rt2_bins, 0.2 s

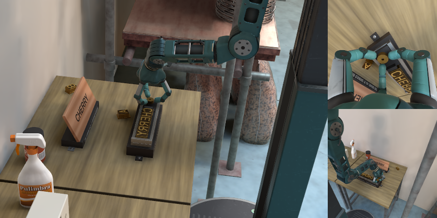R 376 -89 810, 0 0 -100, -42 91 0, 31, tips 0 -24 136, 21 12 136, -21 12 137. Camera 227 1406 1791, 5 -83 -56, -99 -11 6

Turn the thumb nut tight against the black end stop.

0 128 128 126 128 128 125 215 128 132 128 125 126 128 132 126 128
